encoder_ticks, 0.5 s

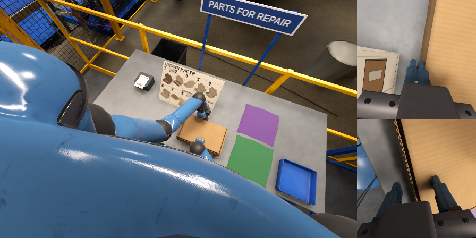R joints -53 -13 96 -17 -72 -34, 317 -4 79, 34 0 -94, 94 1 34, 60. L joints -16 19 57 22 -71 -80, 514 11 73, 0 -38 -93, -100 -1 0, 3. Torso joints 840. Base. Camera 83 24 962, 36 17 -92, 42 -91 0
1448,1902,3144,1860,1229,1660,60,1871,2260,2702,2304,1236,1134,3,840,0,0,2048

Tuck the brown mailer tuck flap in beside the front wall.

1450,1905,3133,1861,1236,1660,60,1872,2262,2699,2304,1237,1133,7,840,0,0,2048
